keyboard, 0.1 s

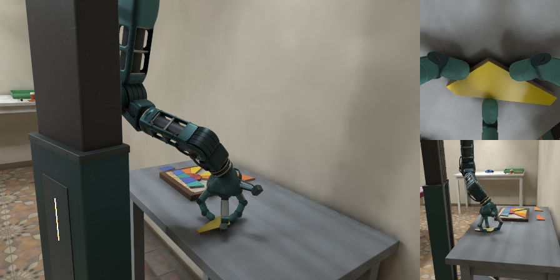R 50 426 753, 0 100 0, -85 0 -52, 45, tips 0 -31 137, 26 15 137, -26 15 136. Base. Camera 1230, 1 25 97, 100 -4 0

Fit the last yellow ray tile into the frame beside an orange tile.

> r3 x15
